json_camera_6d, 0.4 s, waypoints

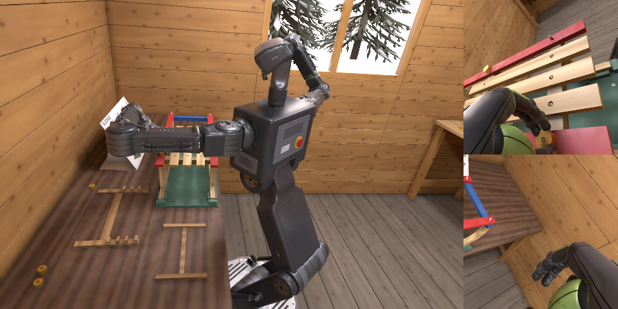R 194 -399 1479, -7 87 48, -58 -43 69, 34, tips 15 22 125, 24 71 126, 6 72 126, -10 40 66, -22 39 60. L -310 -12 1244, -8 87 49, -85 20 -49, 17, tips 19 -31 124, 23 -62 125, 6 -63 125, -10 -42 56, -22 -42 51. Base. Camera 831, 7 -87 -48
{"right": {"position": [0.194, -0.399, 1.479], "rotation": [-0.812, 0.230, -0.537, -0.579, -0.431, 0.692], "gripper": 0.034, "thumb": [0.015, 0.022, 0.125], "index": [0.024, 0.071, 0.126], "middle": [0.006, 0.072, 0.126], "ring": [-0.010, 0.040, 0.066], "little": [-0.022, 0.039, 0.060]}, "left": {"position": [-0.310, -0.012, 1.244], "rotation": [0.523, 0.458, -0.719, -0.849, 0.202, -0.488], "gripper": 0.017, "thumb": [0.019, -0.031, 0.124], "index": [0.023, -0.062, 0.125], "middle": [0.006, -0.063, 0.125], "ring": [-0.010, -0.042, 0.056], "little": [-0.022, -0.042, 0.051]}, "base": [0.000, 0.000, 0.000]}

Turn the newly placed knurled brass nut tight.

{"right": {"position": [0.195, -0.398, 1.479], "rotation": [-0.812, 0.229, -0.537, -0.579, -0.431, 0.692], "gripper": 0.035, "thumb": [0.015, 0.022, 0.125], "index": [0.024, 0.072, 0.126], "middle": [0.006, 0.071, 0.126], "ring": [-0.010, 0.040, 0.066], "little": [-0.021, 0.039, 0.059]}, "left": {"position": [-0.310, -0.013, 1.243], "rotation": [0.486, 0.464, -0.740, -0.870, 0.182, -0.458], "gripper": 0.002, "thumb": [0.012, -0.052, 0.116], "index": [0.022, -0.052, 0.121], "middle": [0.006, -0.054, 0.121], "ring": [-0.010, -0.042, 0.056], "little": [-0.021, -0.042, 0.051]}, "base": [0.000, 0.000, 0.000]}
